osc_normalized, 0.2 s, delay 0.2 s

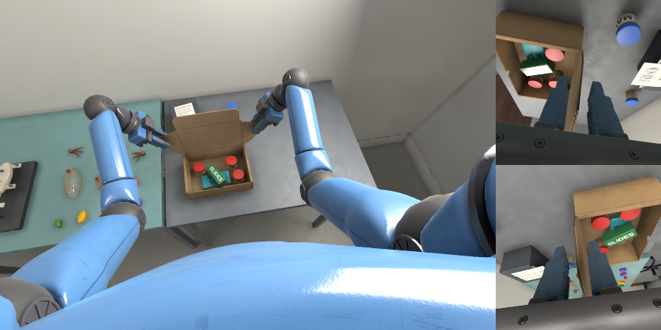R 580 -127 181, 0 50 -87, -100 0 0, 26. L 578 192 181, 0 -50 -87, 100 0 0, 26. Base. Camera 92 -11 892, 43 -8 -90, -18 -98 0

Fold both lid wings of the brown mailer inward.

[0.002, 0.001, 0.001, 0.000, 0.000, 0.000, 1.00, -0.003, -0.001, -0.003, 0.000, 0.000, 0.000, 0.99, 0.000, 0.000, 0.000]
